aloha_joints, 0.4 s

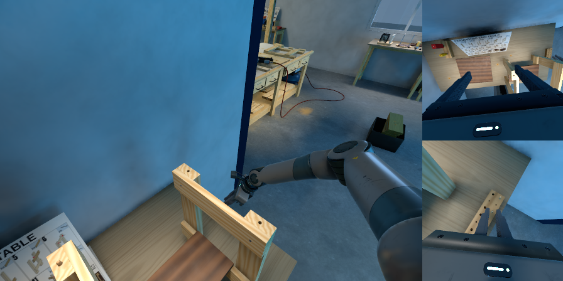R joints 68 40 -117 70 111 -19 142, 683 -279 95, 31 39 -87, 79 -62 0, 19. L joints 134 63 -101 107 118 -111 -102, 470 399 724, 0 0 -100, 51 -86 0, 128. Torso joints 905. Base. Head -18 37. Camera 138 -26 923, 75 -24 -61, -31 -95 0
[2.339, 1.101, -1.762, 1.872, 2.059, -1.935, -1.782, 1.00, 1.186, 0.702, -2.035, 1.221, 1.940, -0.329, 2.472, 0.15, 0.905, 0.000, 0.000, 0.000, -0.312, 0.654]

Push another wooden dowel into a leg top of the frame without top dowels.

[2.339, 1.101, -1.762, 1.873, 2.059, -1.936, -1.781, 1.00, 1.092, 0.632, -1.944, 1.083, 1.988, -0.359, 2.371, 0.15, 0.905, 0.000, 0.000, 0.000, -0.310, 0.655]
